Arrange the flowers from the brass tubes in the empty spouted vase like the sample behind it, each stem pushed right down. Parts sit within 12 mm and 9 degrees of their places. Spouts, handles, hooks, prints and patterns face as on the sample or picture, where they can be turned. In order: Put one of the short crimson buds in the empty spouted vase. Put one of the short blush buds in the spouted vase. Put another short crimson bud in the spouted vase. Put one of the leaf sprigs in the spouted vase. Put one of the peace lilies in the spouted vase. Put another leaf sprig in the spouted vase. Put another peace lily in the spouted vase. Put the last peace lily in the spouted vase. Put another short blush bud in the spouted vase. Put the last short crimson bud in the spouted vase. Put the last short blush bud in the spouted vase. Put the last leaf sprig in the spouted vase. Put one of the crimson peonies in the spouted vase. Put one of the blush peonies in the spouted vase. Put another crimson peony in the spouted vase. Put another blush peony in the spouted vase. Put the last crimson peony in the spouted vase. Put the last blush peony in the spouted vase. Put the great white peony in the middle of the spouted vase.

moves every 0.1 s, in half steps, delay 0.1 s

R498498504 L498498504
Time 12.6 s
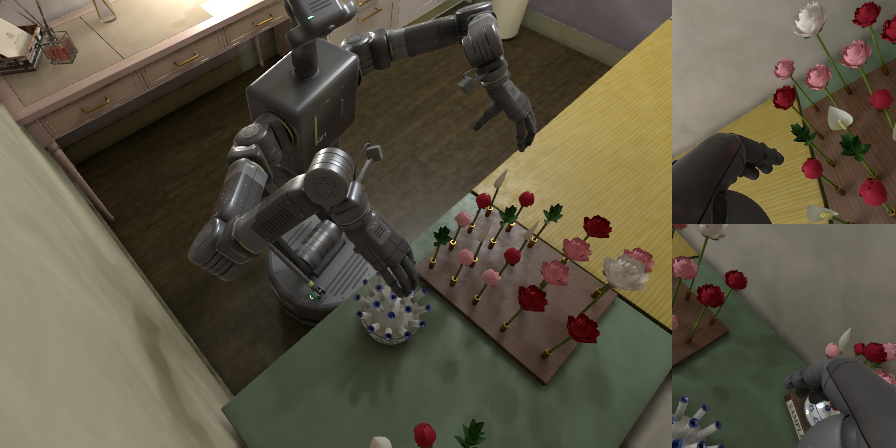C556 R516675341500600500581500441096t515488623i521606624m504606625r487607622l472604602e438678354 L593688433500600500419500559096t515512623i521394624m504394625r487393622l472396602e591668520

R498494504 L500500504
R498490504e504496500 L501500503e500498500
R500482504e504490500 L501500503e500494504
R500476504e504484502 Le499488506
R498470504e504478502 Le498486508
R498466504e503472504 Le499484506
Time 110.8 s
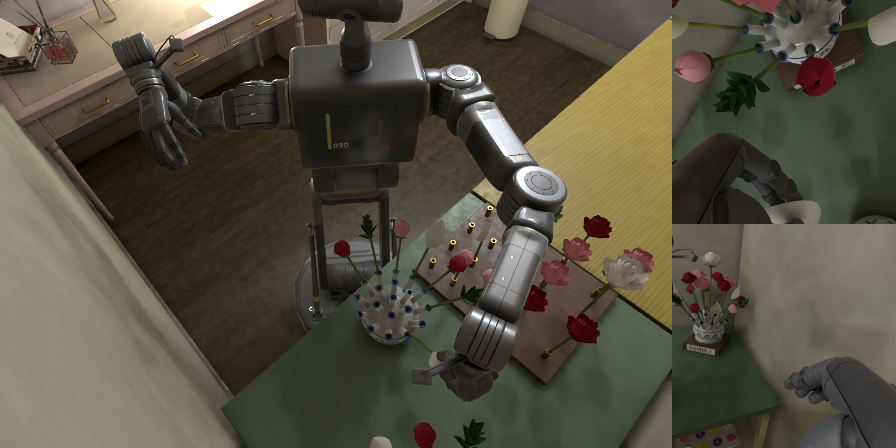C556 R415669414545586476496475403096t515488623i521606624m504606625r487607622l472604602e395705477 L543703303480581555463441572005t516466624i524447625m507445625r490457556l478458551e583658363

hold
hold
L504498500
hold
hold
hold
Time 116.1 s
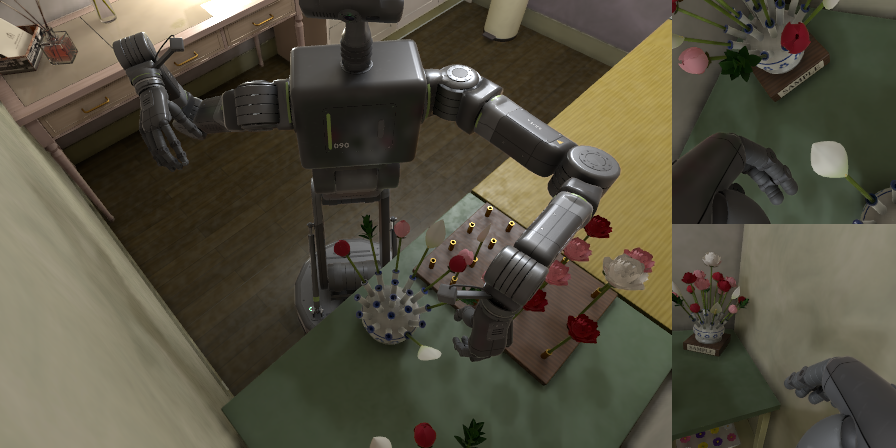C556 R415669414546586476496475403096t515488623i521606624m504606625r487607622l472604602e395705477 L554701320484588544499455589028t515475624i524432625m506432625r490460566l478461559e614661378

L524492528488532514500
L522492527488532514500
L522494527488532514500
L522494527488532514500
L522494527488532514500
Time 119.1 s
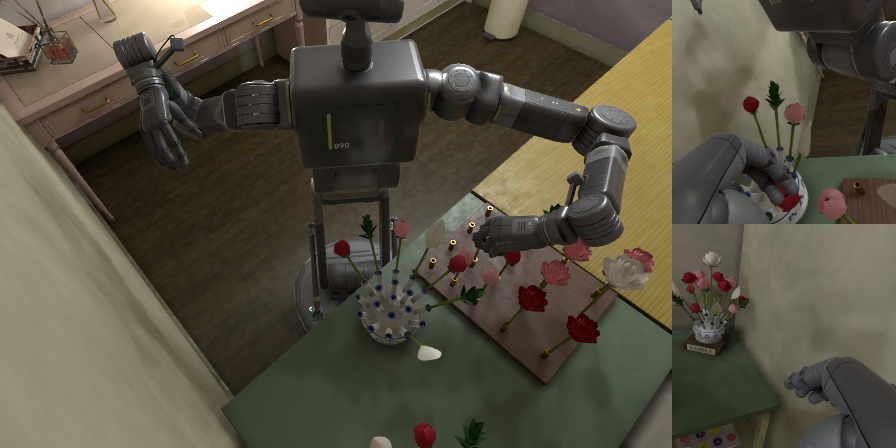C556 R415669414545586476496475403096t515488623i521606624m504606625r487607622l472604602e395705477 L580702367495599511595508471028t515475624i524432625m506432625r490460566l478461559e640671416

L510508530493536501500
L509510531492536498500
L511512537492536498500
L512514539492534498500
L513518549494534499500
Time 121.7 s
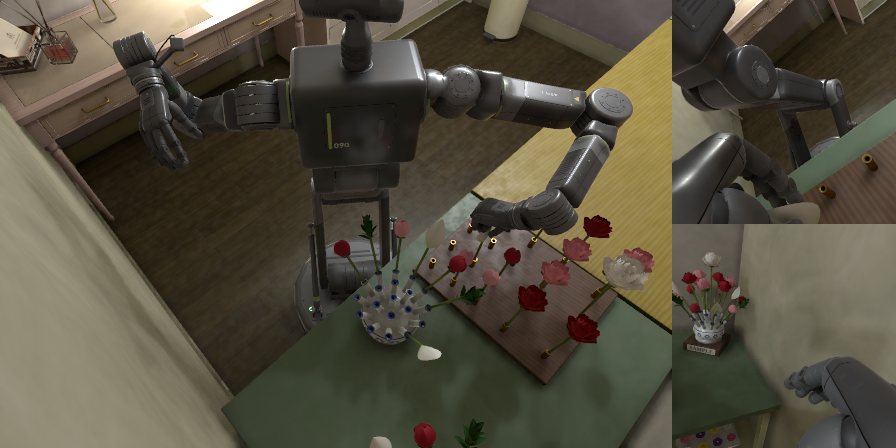C556 R415669414545586476496475403096t515488623i521606624m504606625r487607622l472604602e395705477 L586723389500600500567500425008t515467625i524446626m506442625r490460566l478461559e644671429

hold
Li499504499r500500497
Lr500500497l501499498
Ll500500498
Lr500500497l500500498
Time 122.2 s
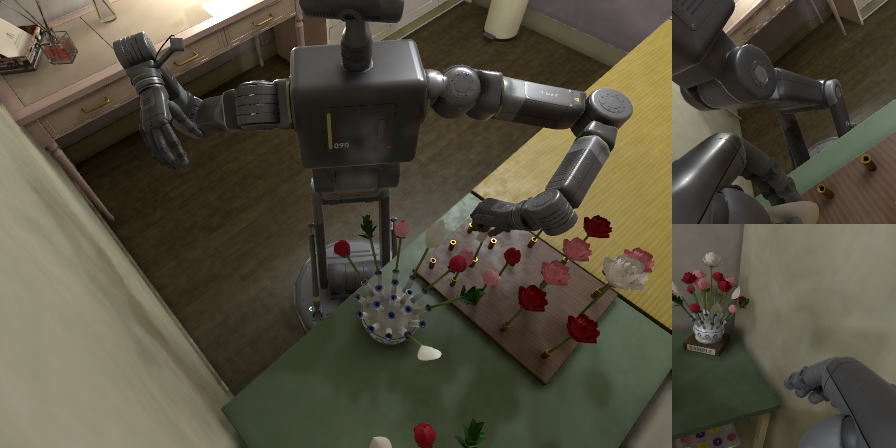C556 R415669414545586476496475403096t515488623i521606624m504606625r487607622l472604602e395705477 L586723389501600500566500425006t515465624i523446625m507442624r490460562l479460556e644671429

hold
Lr500499497l500499498
hold
L497500496
Lt500493498r500499498l500499498
hold
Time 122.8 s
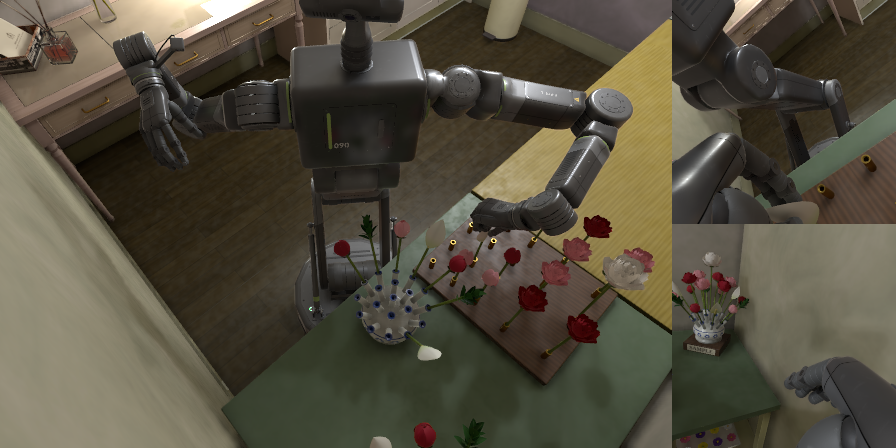C556 R415669414545586476496475403096t515488623i521606624m504606625r487607622l472604602e395705477 L586723389501600500566500425006t515465624i523446625m507442624r490459558l478459552e644671429

hold
L502482496m499503499r500498499
L502462496
L501444498
L498432499
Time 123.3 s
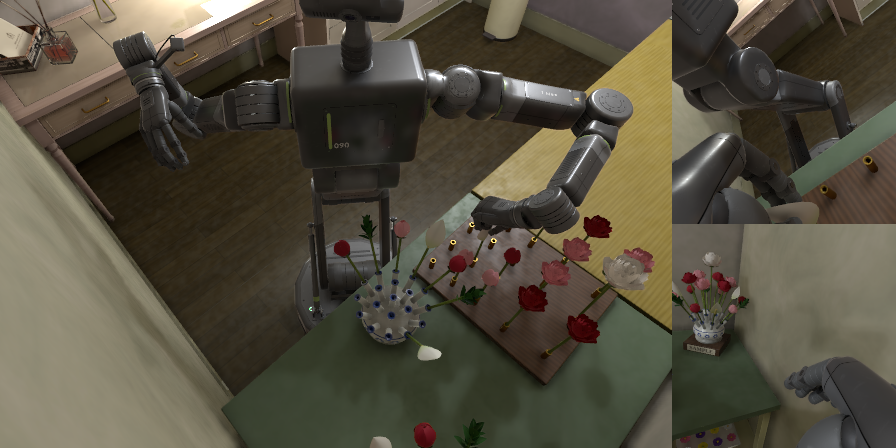C556 R415669414545586476496475403096t515488623i521606624m504606625r487607622l472604602e395705477 L586720389500600500566500425006t515465624i523446625m506442625r490457556l478458551e644671428

L499416497
L499408497
L501418498e499482488
L501434498501500503500
L501464498
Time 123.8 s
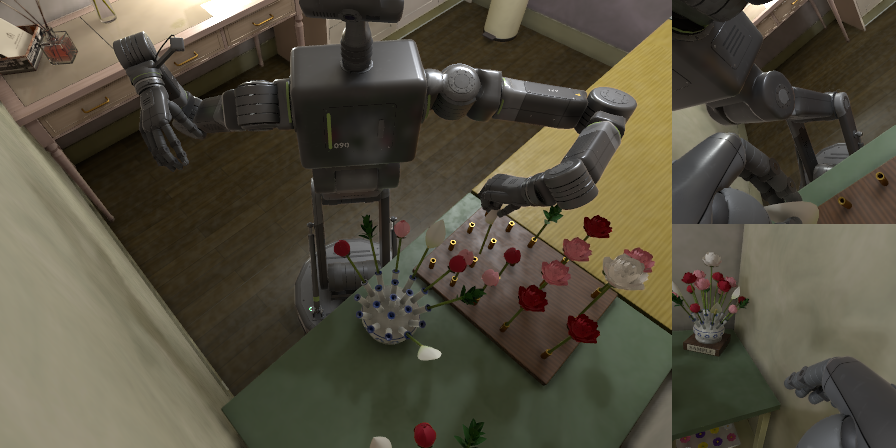C556 R415669414545586476496475403096t515488623i521606624m504606625r487607622l472604602e395705477 L586698389500600500566500425006t515465624i523446625m506442625r490457556l478458551e644667426

hold
hold
B500499501
L499498497 B500492509
L499498497 B501480523
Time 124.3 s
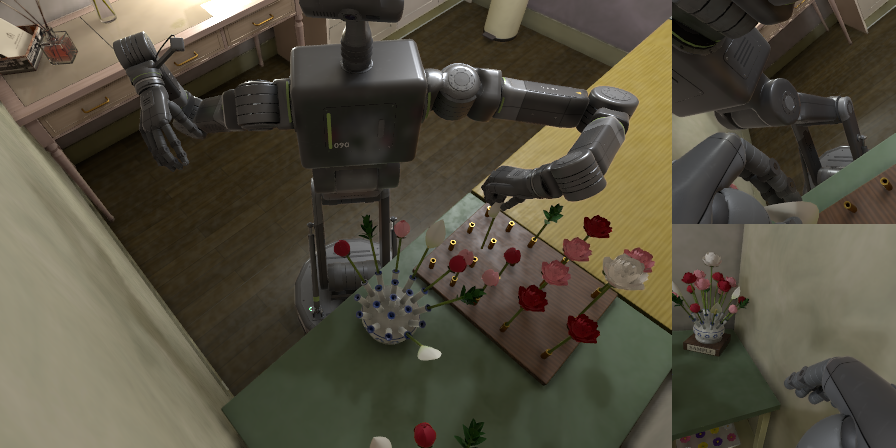C556 R415668414545586476496475403096t515488623i521606624m504606625r487607622l472604602e394705476 L586695390499600500567501425006t515465624i523446625m506442625r490457556l478458551e643666427

B502466539
B503455551
B503448559
B504445562
B504449559
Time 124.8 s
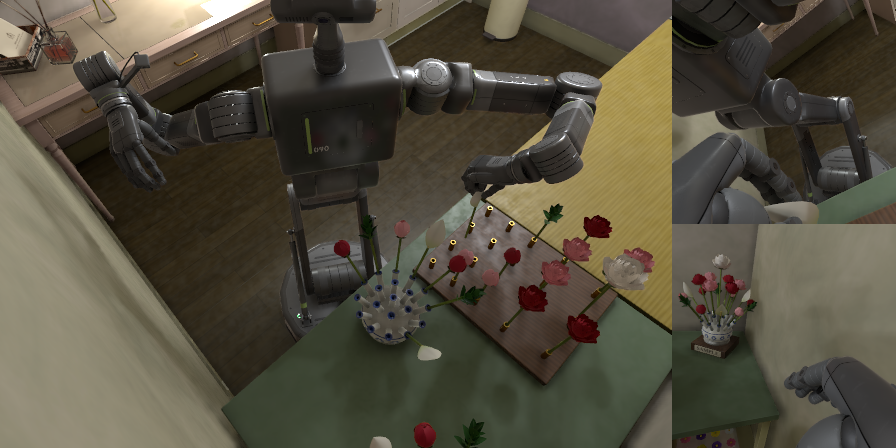C556 R402669398549586483510475404096t515488623i521606624m504606625r487607622l472604602e373706458 L574695399499600500577501436006t515465624i523446625m506442625r490457556l478458551e626667443

B503457550
Li500505498 B502468538
B501480523
hold
hold
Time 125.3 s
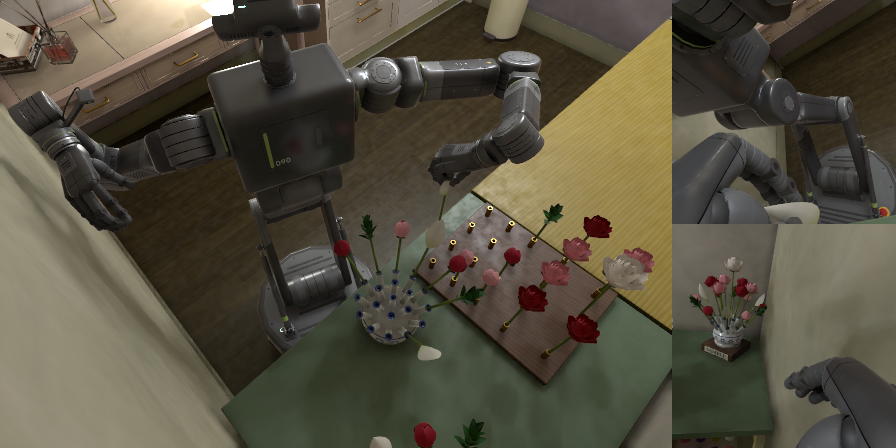C556 R389669377551586492526476407096t515488623i521606624m504606625r487607622l472604602e351705432 L559695407500600500586500450005t515465624i524447625m506442625r490457556l478458551e603666461

hold
hold
hold
hold
hold
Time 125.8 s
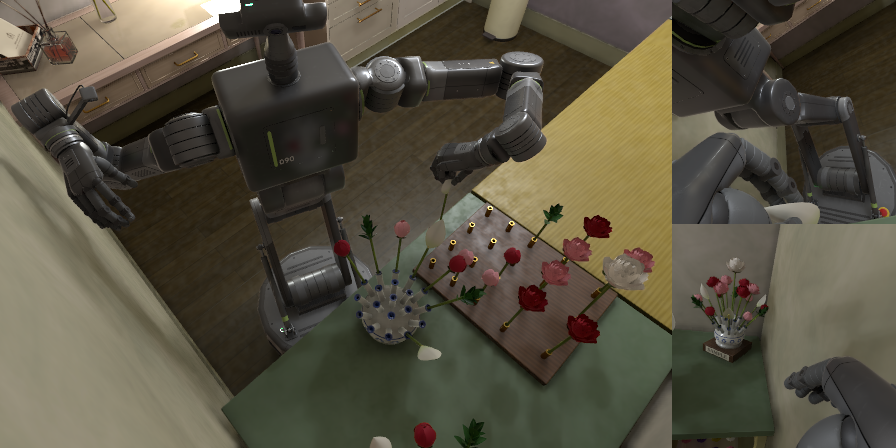C556 R391668378550586491526475407096t515488623i521606624m504606625r487607622l472604602e352705432 L561695408499600500586501450005t515465624i524447625m506442625r490457556l478458551e604666460

hold
hold
L489488495
L472476488501498498500
L449456481499494493500
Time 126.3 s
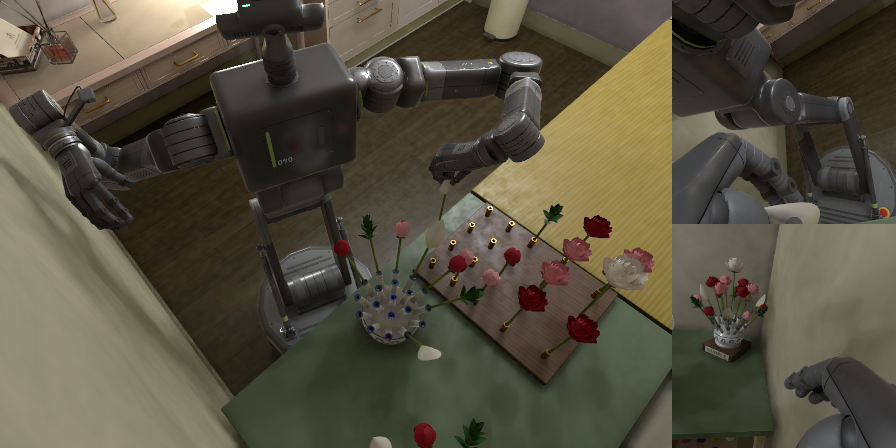C556 R390668378551586491526475407096t515488623i521606624m504606625r487607622l472604602e351705432 L559695407499600500586501450005t515465624i524447625m506442625r490457556l478458551e603667459

L436440477497490487500
L425430476494484481500
L419430475494480477500
Re500498500 L414434475493476474500e483450386
L413440472491476473500e472434386
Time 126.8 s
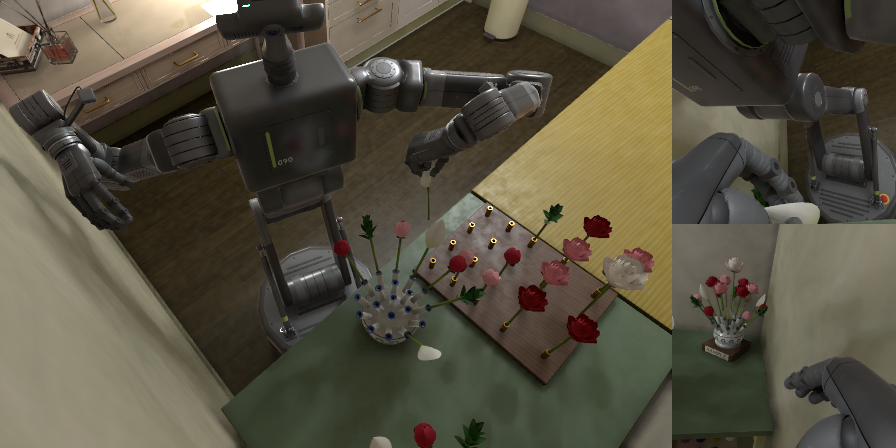C556 R390669378551586491526475407096t515488623i521606624m504606625r487607622l472604602e351705432 L543680402513599497590487459005t515465624i524447625m506442625r490457556l478458551e603664439

L411446467488476474500e457422385
L407452462488476474500
L404466459488476474500
L403482456486478475500
L406502451483480476500
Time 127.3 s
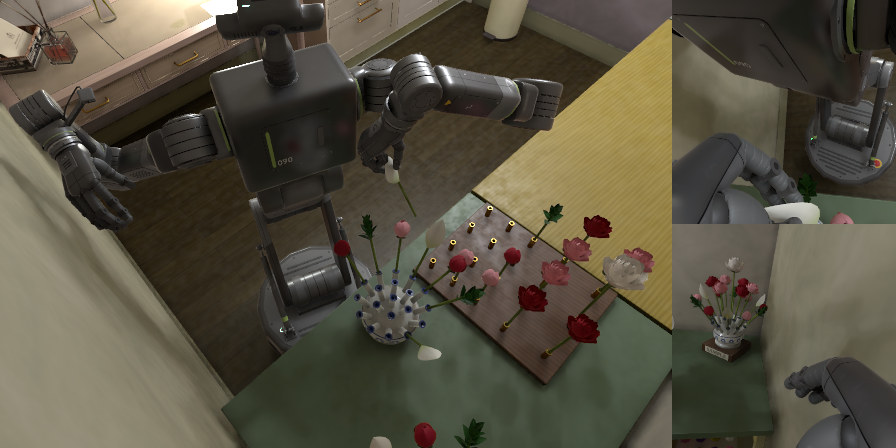C556 R390669378551586491526475407096t515488623i521606624m504606625r487607622l472604602e351705432 L518667393540592493590460483005t515465624i524447625m506442625r490457556l478458551e586640405

L408520447483480476500
L414538444486482479500e405456430
L421552443489486486500
L428564442493492492500
L435572443
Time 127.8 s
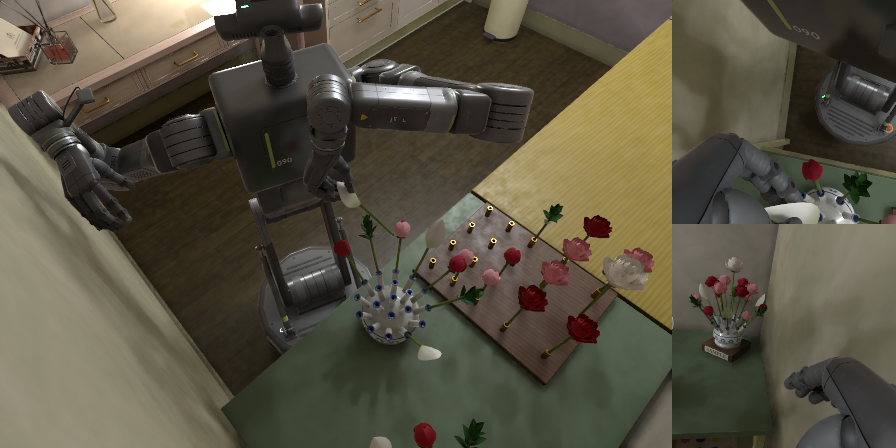C556 R389669378551586491526475407096t515488623i521606624m504606625r487607622l472604602e351705432 L497673381557582490582443501005t515465624i524447625m506442625r490457556l478458551e566631389

L442578442
L445582444
L451584446
L457582452e453540470
L468570462
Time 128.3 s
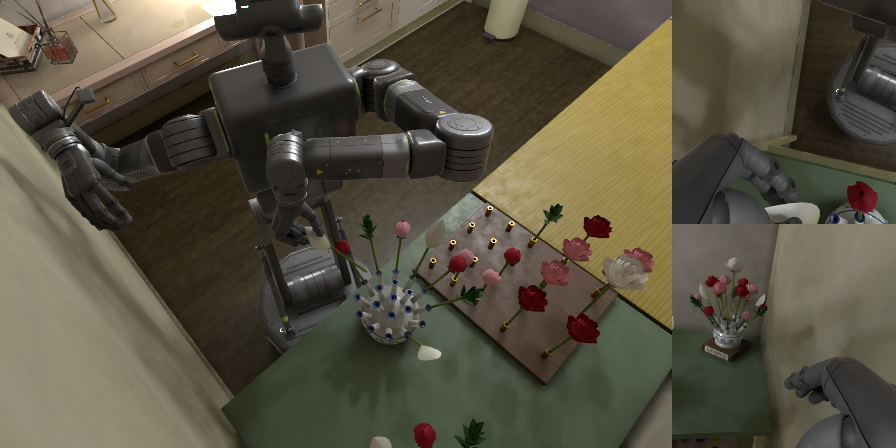C556 R390669377551586491526475407096t515488623i521606624m504606625r487607622l472604602e351705432 L481692367558581490581442503005t515465624i524447625m506442625r490457556l478458551e550639377

L481554470
L495530484
hold
hold
L503500499
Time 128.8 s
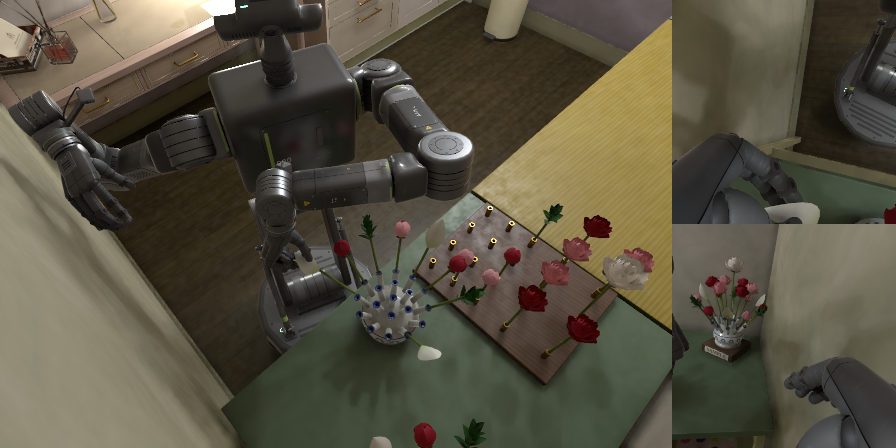C556 R390669378551586491526475407096t515488623i521606624m504606625r487607622l472604602e351705432 L476703361558581490581442502005t515465624i524447625m506442625r490457556l478458551e544645374

hold
L504500497499500502500
L509500500498502504500
L513502502499502506500
L515504501498502508500
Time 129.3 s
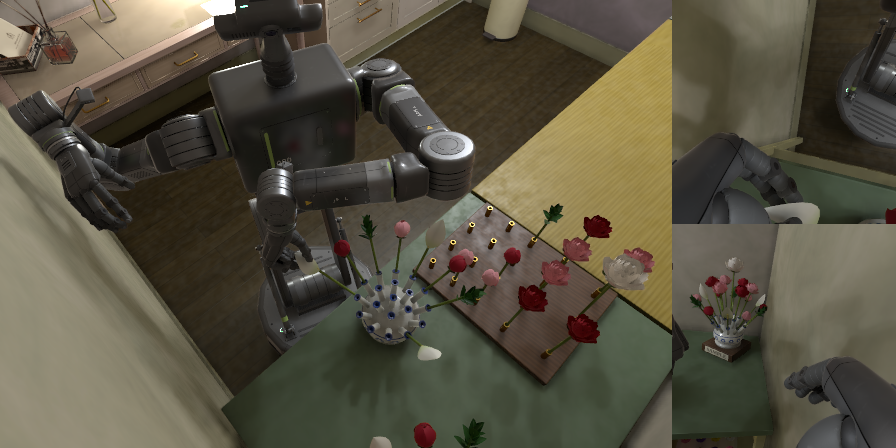C556 R390669378551586491526475407096t515488623i521606624m504606625r487607622l472604602e351705432 L476704361557582489582443502005t515465624i524447625m506442625r490457556l478458551e545645374

L514508498499502506500
L513508497
L508508497
hold
L503500499
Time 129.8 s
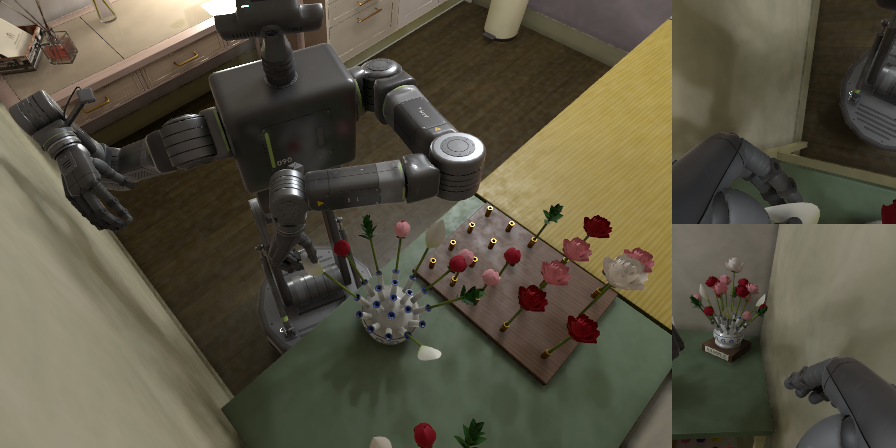C556 R390669378551586491526475407096t515488623i521606624m504606625r487607622l472604602e351705432 L478706361553584487584446502005t515465624i524447625m506442625r490457556l478458551e550647375

hold
Lt501494499i498505498
hold
hold
hold
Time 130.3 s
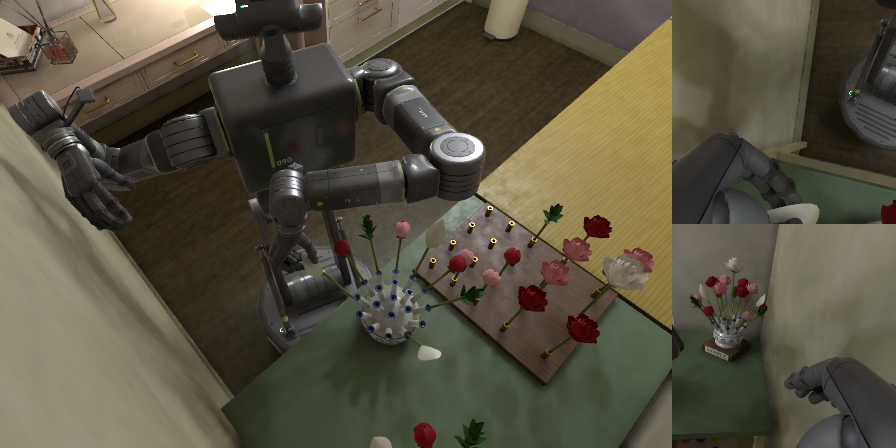C556 R390669378551586491526475407096t515488623i521606624m504606625r487607622l472604602e351705432 L478706361554584487584446502006t514465624i523447625m506443625r490457556l478458551e550647375

L504498500
hold
hold
hold
L507496499
L510494498
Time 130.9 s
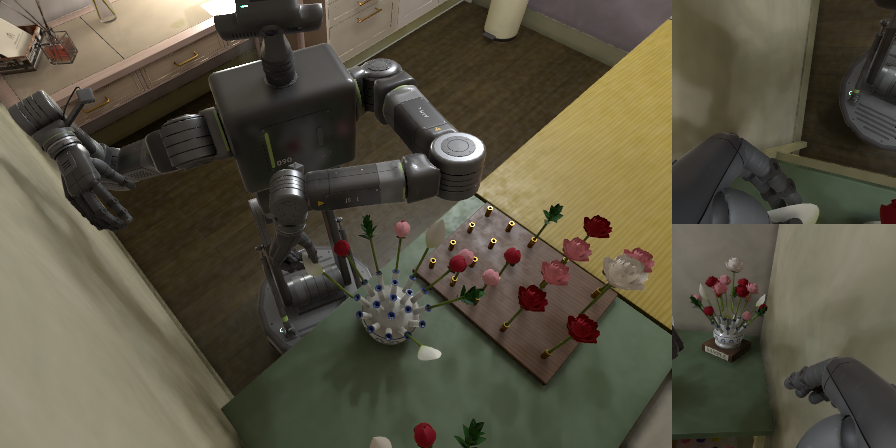C556 R390669378551586491526475407096t515488623i521606624m504606625r487607622l472604602e351705432 L478705361554584487584446502006t514465624i523447625m506443625r490457556l478458551e550647375

L513492497
L513494497
L512498499
hold
L505502498
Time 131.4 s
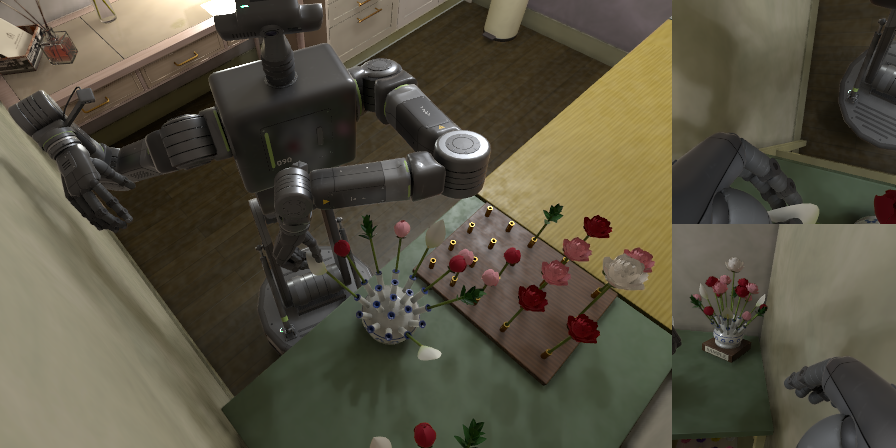C556 R390669378551586491526475407096t515488623i521606624m504606625r487607622l472604602e351705432 L481704361554584487584446502006t514465624i523447625m506443625r490457556l478458551e552647376

hold
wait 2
L505502498
L508504497
L513510497
L513512497
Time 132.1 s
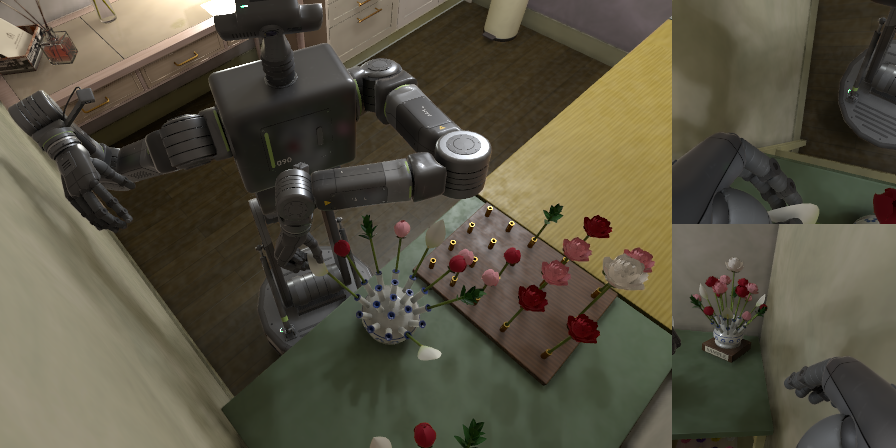C556 R390669378551586491526475407096t515488623i521606624m504606625r487607622l472604602e351705432 L481705361554584487584446502006t514465624i523447625m506443625r490457556l478458551e553648376

L510510498
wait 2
Lt501492498i499504499
hold
L508508497
L513520497499498502500
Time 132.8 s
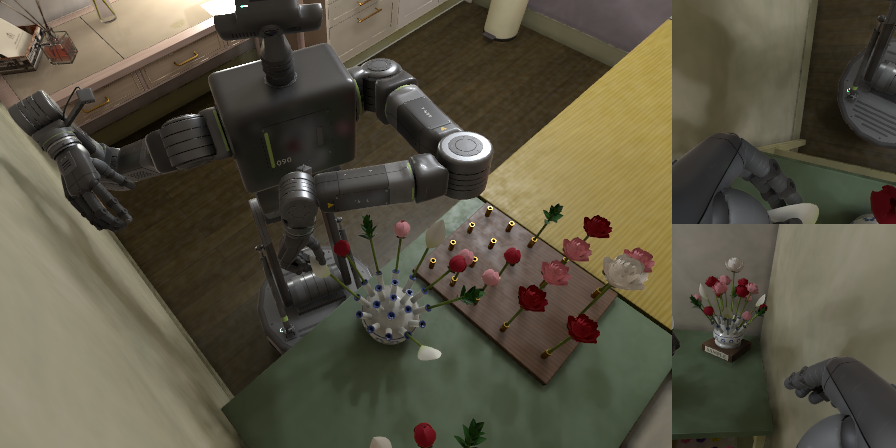C556 R390669378551586491526475407096t515488623i521606624m504606625r487607622l472604602e351705432 L482707361553584487584446502005t514465624i523447625m506443625r490457556l478458551e554649376

L514528498497496501500
L514530498497496501500
L513526497497496501500
L513526497
L512522499498498499500
